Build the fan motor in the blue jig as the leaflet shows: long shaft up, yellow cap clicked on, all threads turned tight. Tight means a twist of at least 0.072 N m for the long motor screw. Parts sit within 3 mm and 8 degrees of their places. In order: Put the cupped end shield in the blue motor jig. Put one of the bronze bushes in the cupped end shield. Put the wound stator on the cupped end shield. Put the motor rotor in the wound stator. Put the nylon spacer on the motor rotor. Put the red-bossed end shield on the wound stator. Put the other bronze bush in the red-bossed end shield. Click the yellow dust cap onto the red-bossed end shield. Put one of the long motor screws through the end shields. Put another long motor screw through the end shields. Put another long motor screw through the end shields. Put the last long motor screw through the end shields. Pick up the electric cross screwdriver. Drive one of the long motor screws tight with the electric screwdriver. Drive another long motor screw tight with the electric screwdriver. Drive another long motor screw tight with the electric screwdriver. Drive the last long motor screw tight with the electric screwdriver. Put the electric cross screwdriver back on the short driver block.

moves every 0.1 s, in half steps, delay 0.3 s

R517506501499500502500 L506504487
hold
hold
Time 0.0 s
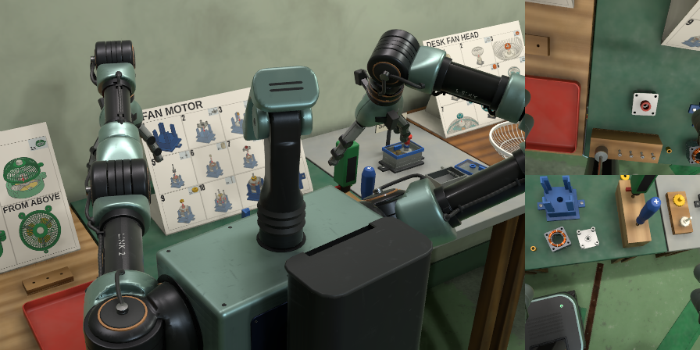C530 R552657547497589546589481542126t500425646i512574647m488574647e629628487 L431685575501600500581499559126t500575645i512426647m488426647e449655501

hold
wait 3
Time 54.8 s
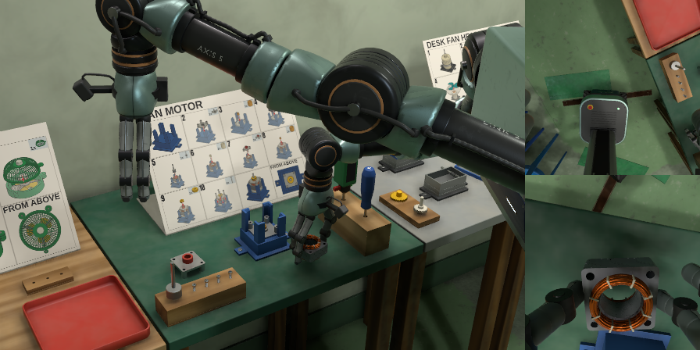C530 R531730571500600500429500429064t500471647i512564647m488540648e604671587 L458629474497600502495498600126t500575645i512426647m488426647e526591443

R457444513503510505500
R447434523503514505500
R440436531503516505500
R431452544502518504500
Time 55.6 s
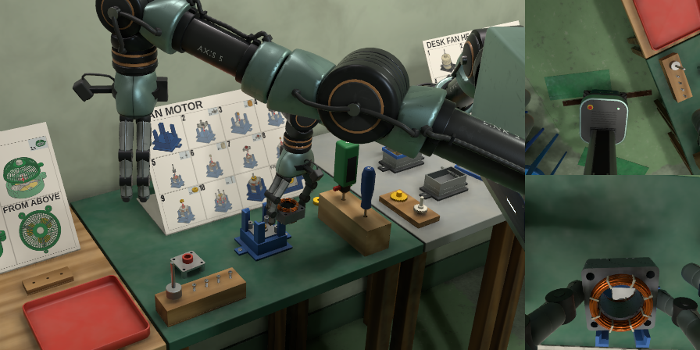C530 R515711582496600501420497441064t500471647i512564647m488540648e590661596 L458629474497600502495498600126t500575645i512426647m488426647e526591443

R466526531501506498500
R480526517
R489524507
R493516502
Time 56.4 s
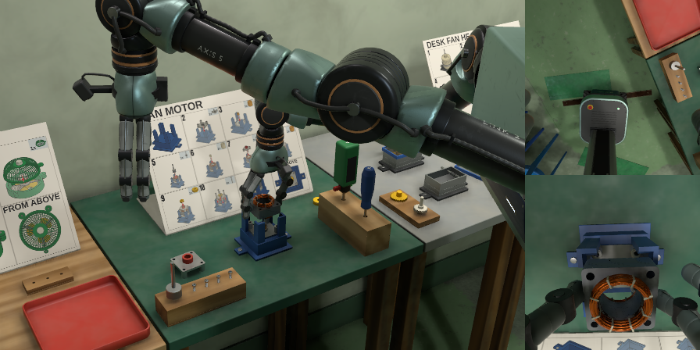C530 R505718592498600500416499446064t500471647i512564647m488540648e581667590 L458629474497600502495498600126t500575645i512426647m488426647e526591443

R494508500
R494514500
R494518500
R494518500
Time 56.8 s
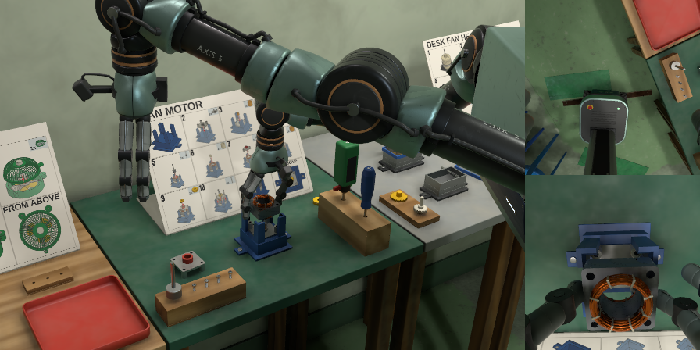C530 R505718592498600501416499446064t500471647i512564647m488540648e581667590 L458629474497600502495498600126t500575645i512426647m488426647e526591443

R494516500
R494516500
R494520500
R494524500
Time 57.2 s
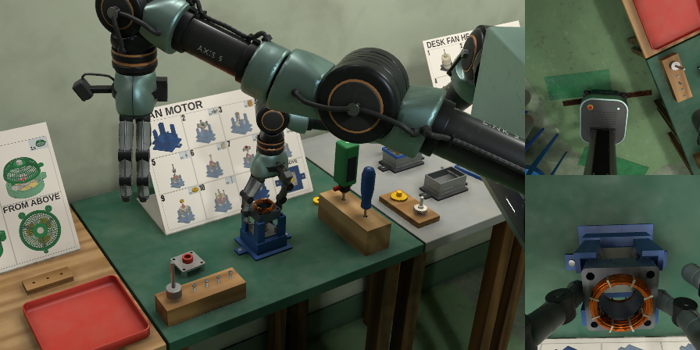C530 R506722592498600501416499446064t500471647i512564647m488540648e581668589 L458629474497600502495498600126t500575645i512426647m488426647e526591443

R494524500
R493518499
R494512500
hold
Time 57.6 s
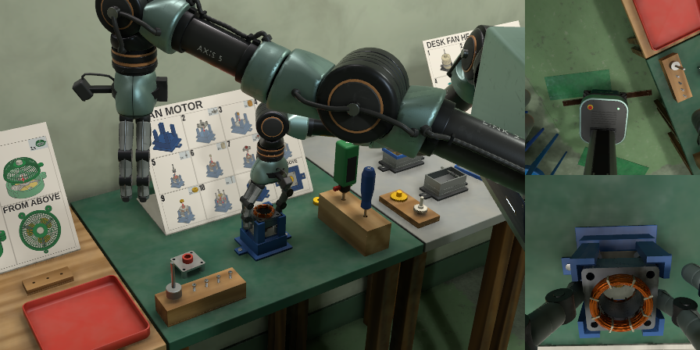C530 R506726592498600500416499446064t500471647i512564647m488540648e582670587 L458629474497600502495498600126t500575645i512426647m488426647e526591443

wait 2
R494502500500500500500t500508498m500489499
Rt500499500m500499500
Rt500498500i500502500m500501500
Rt500497501i500503500m500503500
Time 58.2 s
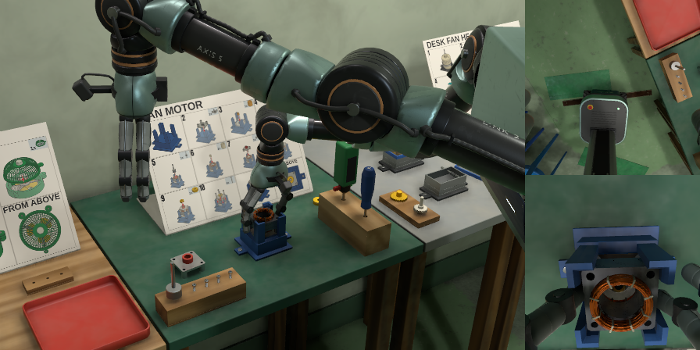C530 R506727592498600501416499446064t500471647i512564647m488540648e581670586 L458629474497600502495498600126t500575645i512426647m488426647e526591443

Ri500501500m500502500
Rt500499500i500497500
Rt500489500i500495500m500507500
Rt500485499i500494500m500508499
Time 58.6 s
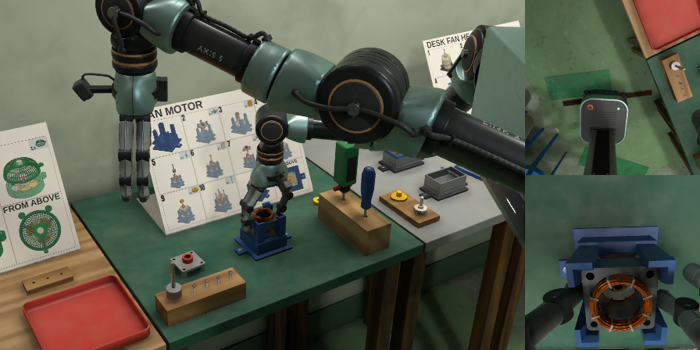C530 R506727592498600500416498446070t500468648i512566647m488543648e581670586 L458629474497600502495498600126t500575645i512426647m488426647e526591443

Rt500484499i500494500m500507499
Rt500489498i500494500m500504499
Rt500493499i500493500
Rt500496499
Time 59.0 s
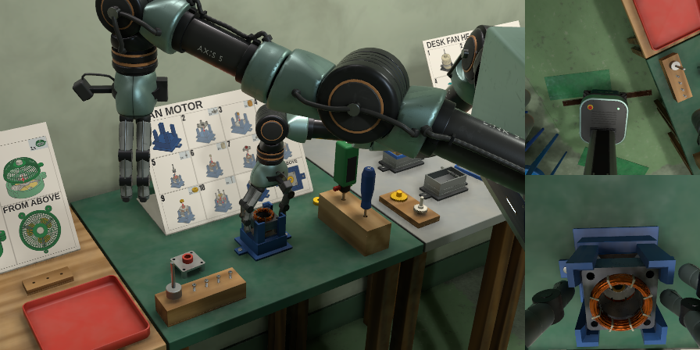C530 R506727592498600500416499446083t500454647i512560647m488550647e581670586 L458629474497600502495498600126t500575645i512426647m488426647e526591443

Rm500501500
Rt500498500
R494502500
R494500500t500499500
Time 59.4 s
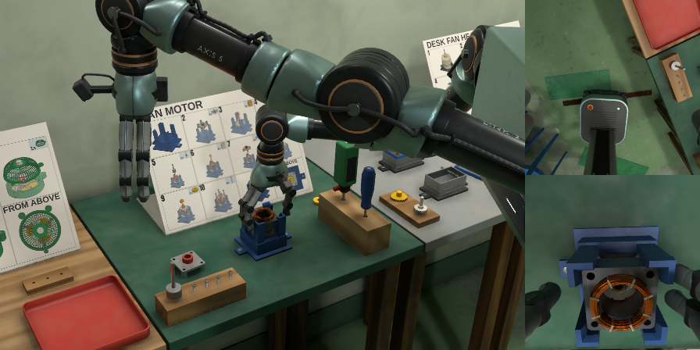C530 R506727592498600500416499446088t500448646i512553647m488552647e581670586 L458629474497600502495498600126t500575645i512426647m488426647e526591443

R493498502
R493496502
R493490502
R494486500
R493484499
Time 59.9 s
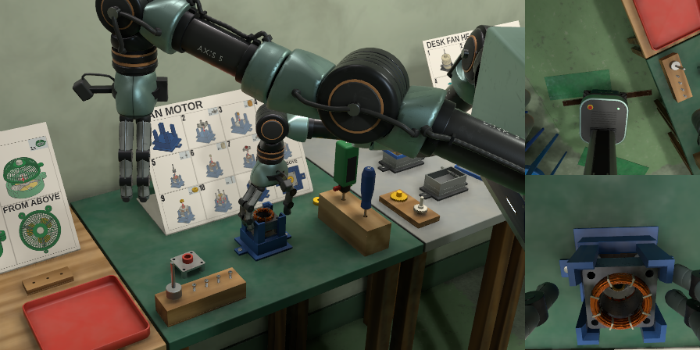C530 R505725592498600500416499446089t500446646i512553647m488552647e581670587 L458629474497600502495498600126t500575645i512426647m488426647e526591443

R493486499
R493492502
R493498502
hold
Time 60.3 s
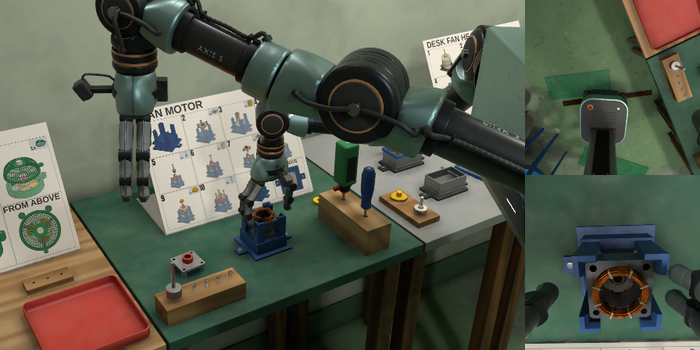C530 R505722592498600500416498446089t500446646i512553647m488552647e581668588 L458629474497600502495498600126t500575645i512426647m488426647e526591443

hold
hold
R486494491503498505500t500509500i500492500m500493500
R476482479504496511500t500512495i500488496m500489496
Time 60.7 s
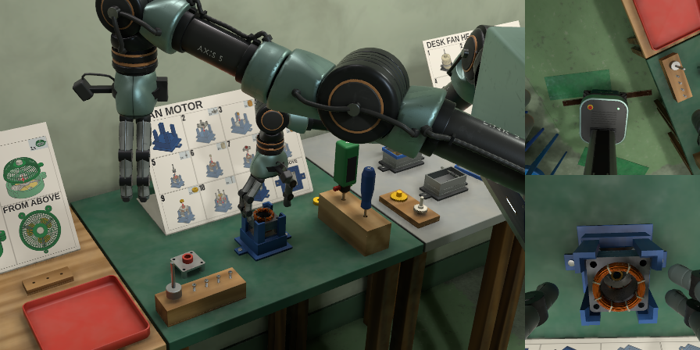C530 R505721592498600500416499446089t500446646i512553647m488552647e581668589 L458629474497600502495498600126t500575645i512426647m488426647e526591443

R464472465504492517500i500488494m500489495
R451464453506490518500t500506494i500487486m500488487
R440458441507486519500t500506493i500488487m500488486
R434458436509484518500t500510489i500496494m500494492
R429460429507482514500i500497496m500497495
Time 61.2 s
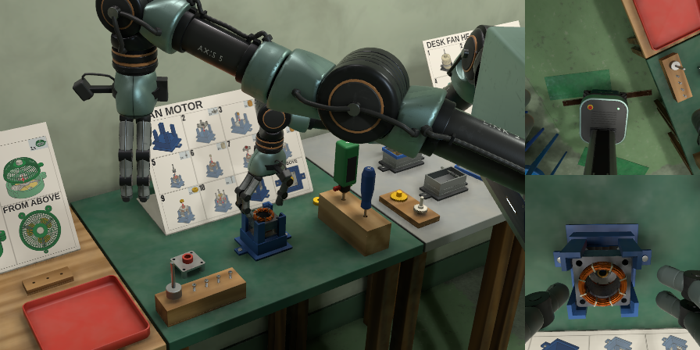C530 R501715587489599502419493442065t500458642i512540642m488540643e580670586 L458629474497600502495498600126t500575645i512426647m488426647e526591443

R427466428507482511500t500505499i500501500m500501501
R426474427506482505500t500502505i500495498m500496499
R427482425506482500500t500496503i500499499m500499499
R427488422502482494500t500500496i500501500m500502500
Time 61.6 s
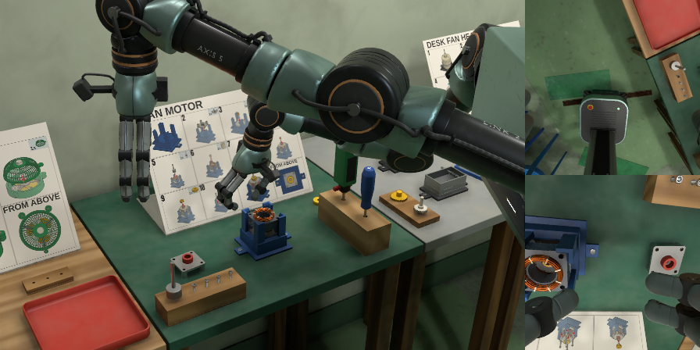C530 R486705571477597505429487430045t500468631i512531632m488531632e569677571 L458629474497600502495498600126t500575645i512426647m488426647e526591443

R429496419501482490500t500505493i500496499m500496498
R432506413500482484500t500502496i500500499m500500499
R436514412500482482500i500498499m500497499
R442520414498482480500i500502500m500502500
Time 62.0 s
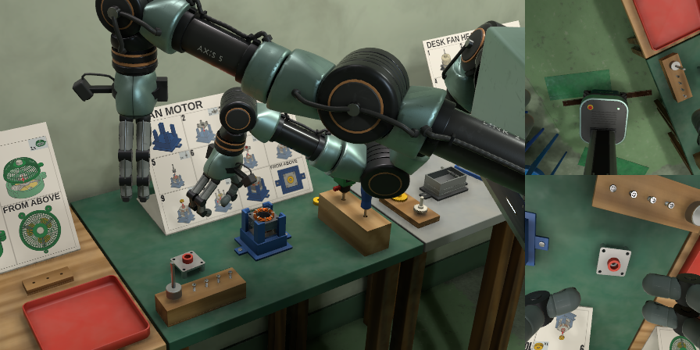C530 R473702557479598504438490422046t500468632i512530631m488531631e552676551 L458629474497600502495498600126t500575645i512426647m488426647e526591443

R451526422498486480500
R462530436497490482500
R472532455498494487500
R483532477
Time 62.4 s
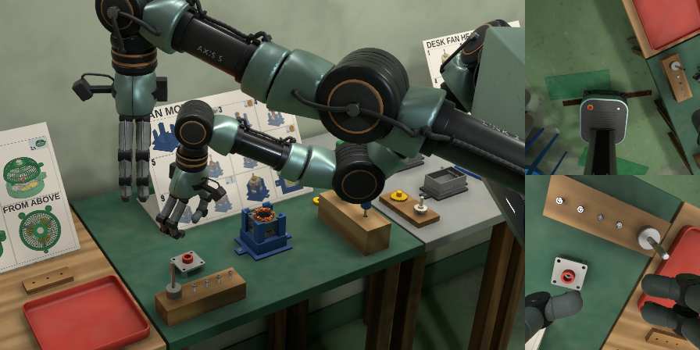C530 R462704540492600502448497415043t500469630i512529630m488529630e537666536 L458629474497600502495498600126t500575645i512426647m488426647e526591443

R489530491498498499500
R493522496
hold
hold
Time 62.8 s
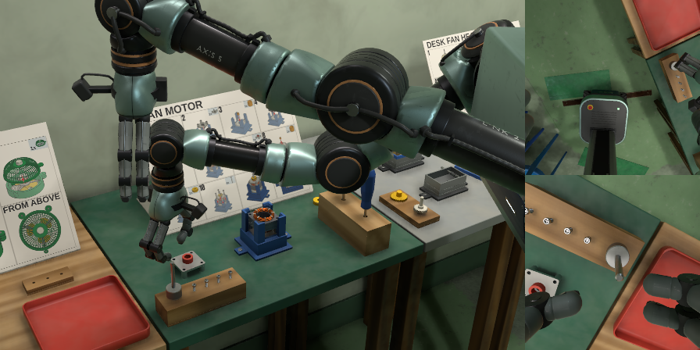C530 R458710532500600500451500413044t500469630i512530630m488530630e533661533 L458629474497600502495498600126t500575645i512426647m488426647e526591444

hold
hold
hold
R490506497
hold
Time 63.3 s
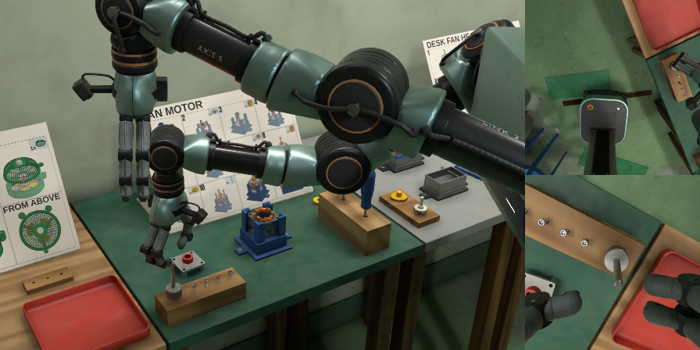C530 R459711532500600500452500412044t500469630i512530630m488530630e533661533 L458629474497600502495498600126t500575645i512426647m488426647e526591443

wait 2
R491520498
R490536497
R488554495
R488564492
R490568494
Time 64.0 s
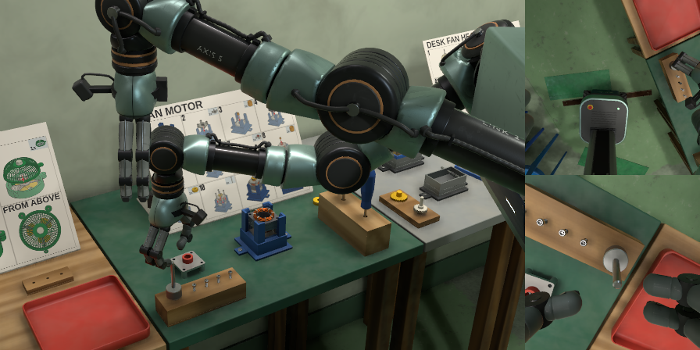C530 R459714532500600500452500412044t500469630i512530630m488530630e533661533 L458629474497600502495498600126t500575645i512426647m488426647e526591443

R488564495
R487552497
R487540497
R487524497
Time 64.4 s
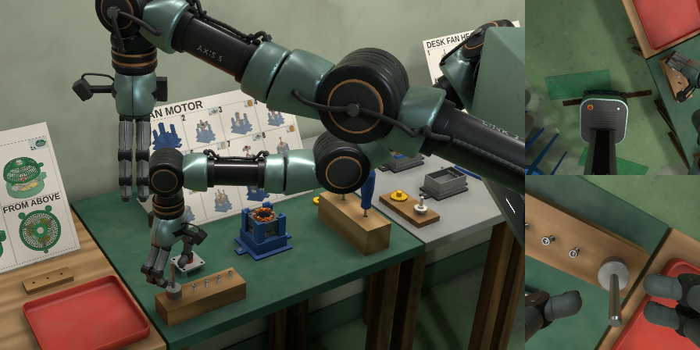C530 R458725531500600500452500412044t500469630i512530630m488530630e533660532 L458629474497600502495498600126t500575645i512426647m488426647e526591443

R488514498
hold
hold
Rt500506500i500495500m500495500
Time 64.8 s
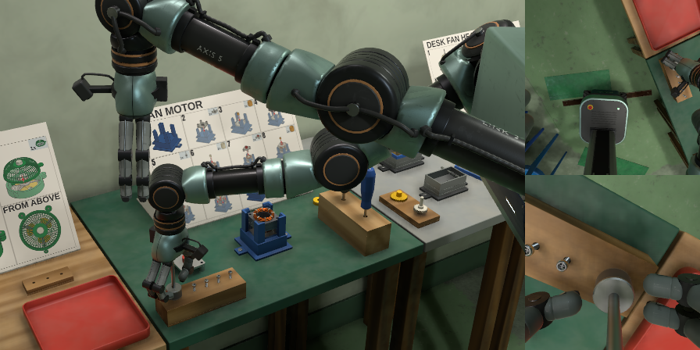C530 R458731531500600500452500412044t500469630i512530630m488530630e532659532 L458629474497600502495498600126t500575645i512426647m488426647e526591444

hold
Ri500495500
Rt500503500i500495500m500495500
Ri500495500m500495500
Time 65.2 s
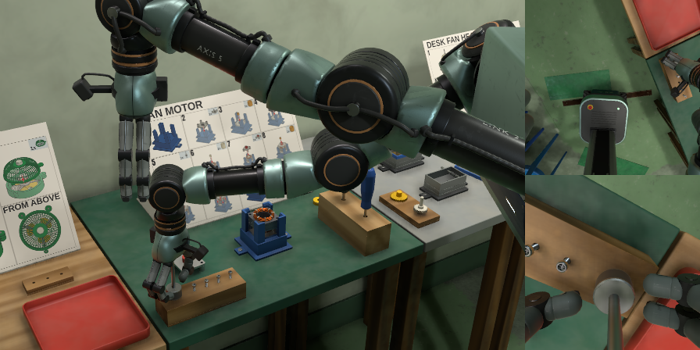C530 R459731531500600500452500412039t500472630i512528630m488528630e532659532 L458629474497600502495498600126t500575645i512426647m488426647e526591444

Ri500495500
Rt500503499i500495500m500495500
Ri500495500m500495500
Rt500504500i500495500
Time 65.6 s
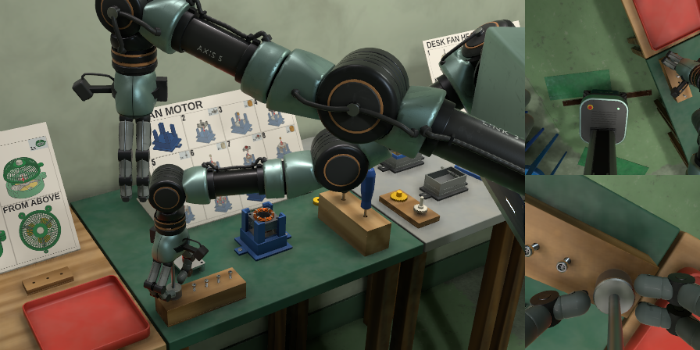C530 R459731531500600500452500412029t500476630i512522630m488522630e532659532 L458629474497600502495498600126t500575645i512426647m488426647e526591444

Rt500499500i500501500m500495500
Rt500503498i500497498m500497498
Rt500508495i500493496m500493496
Rt500509496
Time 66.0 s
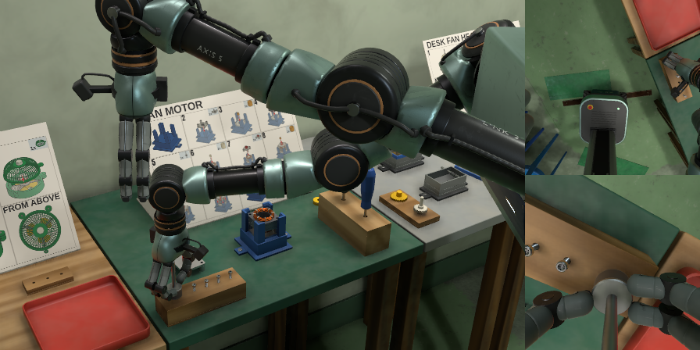C530 R459731531500600500452500412024t500478630i512518631m488519631e532659532 L458629474497600502495498600126t500575645i512426647m488426647e526591443

hold
R487502497t500509496i500492497m500492497
R487486497
R487468497t500510495i500491496m500492496
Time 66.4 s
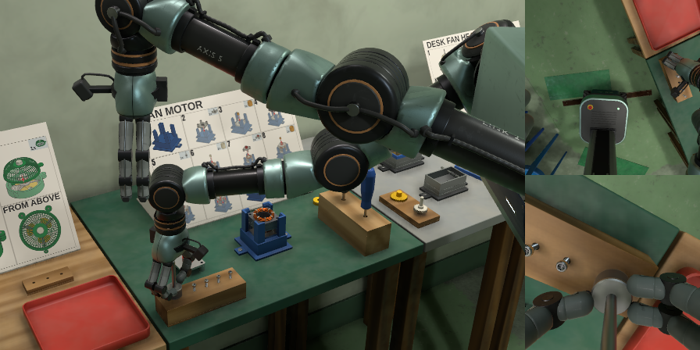C530 R459731531500600500452500412023t500478629i512518630m488518630e532659532 L458629474497600502495498600126t500575645i512426647m488426647e526591444

R488456498
R491456498m500491495
R490466499t500512494i500490495m500490494
R488480498t500513493i500489495m500489494
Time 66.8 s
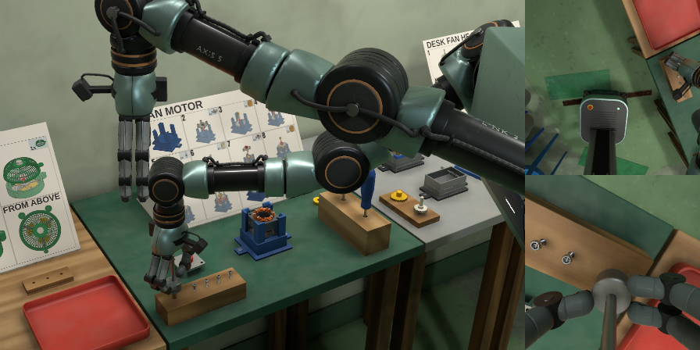C530 R458724531500600500452500412023t500478629i512518631m488518631e533661532 L458629474497600502495498600126t500575645i512426647m488426647e526591444

R488494498
hold
hold
R498498514502504501500 L474496506
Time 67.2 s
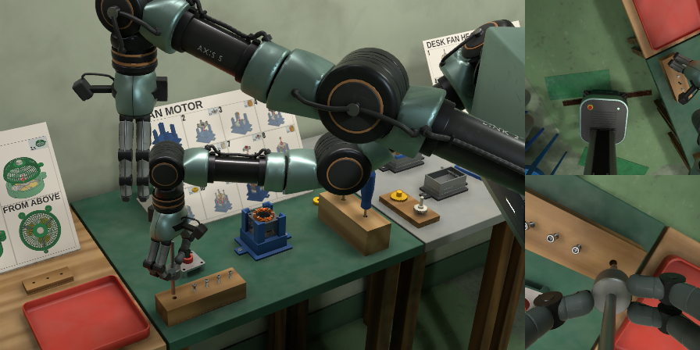C530 R458719531500600500452500412023t500478629i512518631m488518631e533661532 L458629474497600502495498600126t500575645i512426647m488426647e526591444

R506490534502506504500
R517482557504510508500
R527474573502514513500
R540470583502518513500
R546466588502520513500
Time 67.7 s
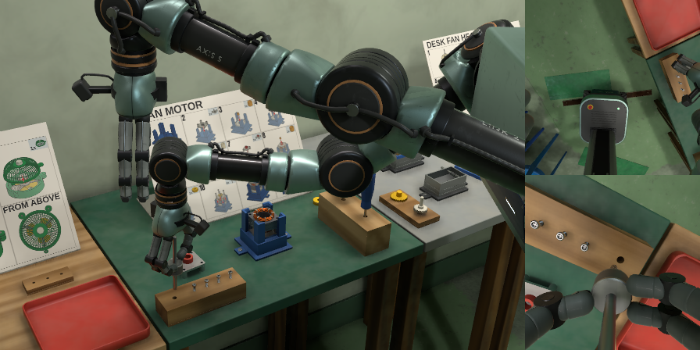C530 R460717536498600501449499414023t500478630i512518631m488518631e538666536 L458629474497600502495498600126t500575645i512426647m488426647e526591443

R551466585502522513500
R555468586501524511500
R560474584500524506500
R564478586499524502500
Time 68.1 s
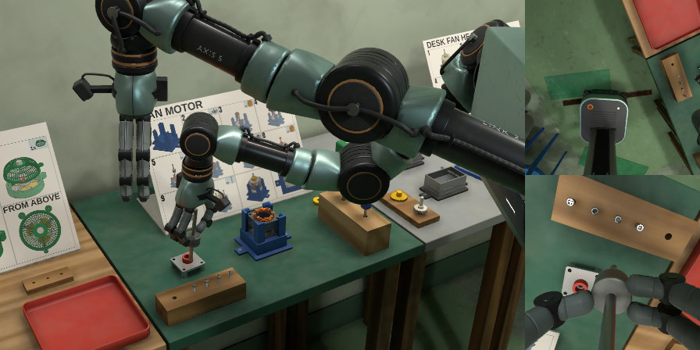C530 R470710554488599504439496421023t500478630i512518631m488518631e551675550 L458629474497600502495498600126t500575645i512426647m488426647e526591443

R566484582497524497500
R565488581495522490500
R562498579494522485500
R558506578496520481500
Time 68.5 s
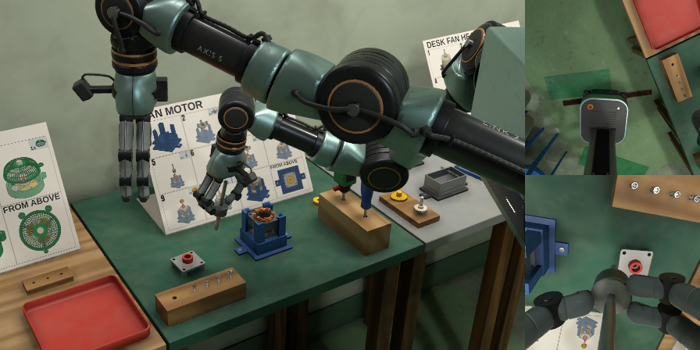C530 R484704572485599506426493433023t500478630i512518631m488518631e564675571 L458629474497600502495498600126t500575645i512426647m488426647e526591443

R544514563496516481500
R528518547497512485500
R514522530499508489500
R501524511
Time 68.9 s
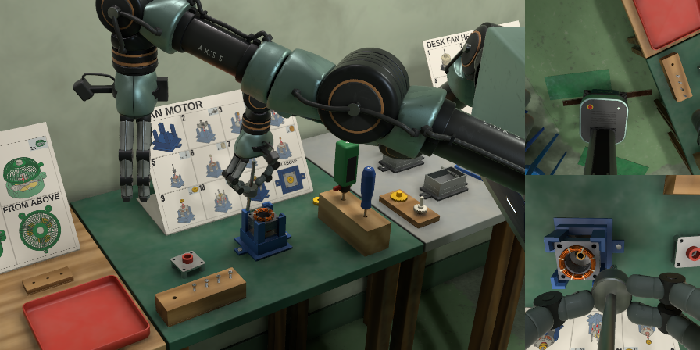C530 R499704588496600504417499444023t500478630i512518631m488518631e573667587 L458629474497600502495498600126t500575645i512426647m488426647e526591443

R495518503
R493510502
hold
hold
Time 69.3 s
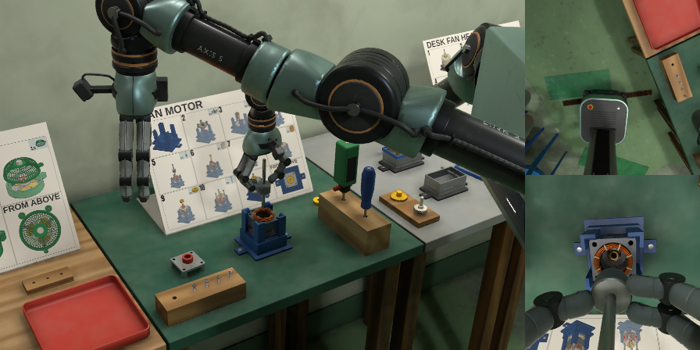C530 R503708592503600502415504448023t500478630i512518631m488518631e574666588 L458629474497600502495498600126t500575645i512426647m488426647e526591443

hold
R492516501500500500500
R494530500
R494538500
R495540503
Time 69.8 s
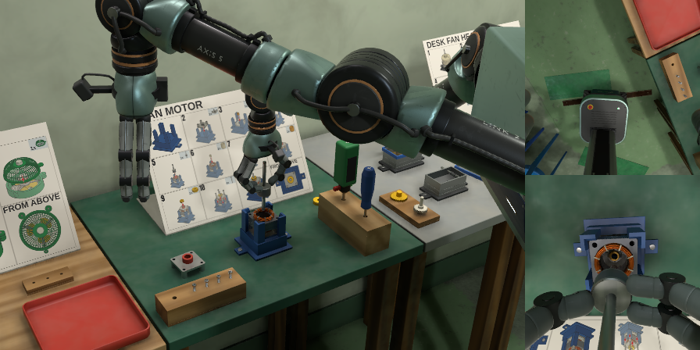C530 R503710593504600502415504448023t500478630i512518631m488518631e574666588 L458629474497600502495498600126t500575645i512426647m488426647e526591443

R493536502
R494530500
R494524500500502500500
R494518500
